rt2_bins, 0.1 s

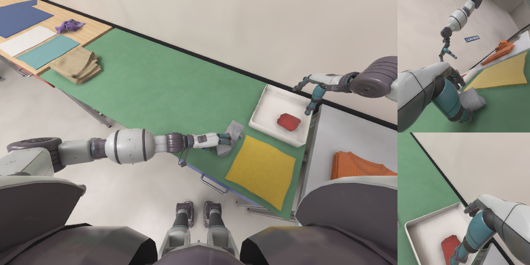R 535 -482 1025, 0 0 -100, 100 1 0, 119, tips 21 -14 152, 30 128 154, 6 130 155. L 373 -115 850, 13 -60 -79, -17 77 -62, 70, tips 21 -13 154, 30 -103 155, 5 -103 155. Base. Head 0 63. Camera 111 0 1514, 46 0 -89, 0 -100 0

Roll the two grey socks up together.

0 128 128 128 128 128 128 0 128 128 128 128 128 128 128 128 128 128 128 127 128 128 128 130 128 122 127 128 131 128 128 131 127 128 128 128 128 128
